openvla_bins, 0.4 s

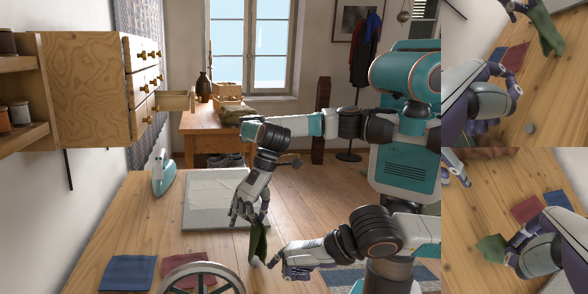R 107 190 809, 23 87 43, -81 42 -40, 2, tips 21 51 117, 21 70 123, 4 68 123, -14 120 112, -32 109 94. L 160 295 645, -15 93 32, 85 29 -44, 0, tips 33 -78 94, 29 -110 116, 5 -29 74, -8 -26 69, -19 -28 64. Camera 570, 0 -95 -31

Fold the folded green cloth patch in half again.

125 138 130 128 128 128 0 128 128 128 128 128 128 128 128 128 128 128 128 128 128 128 128 128 128 128 128 128 0 128 128 128 128 128 128 128 128 128 128 128 128 128 128 128
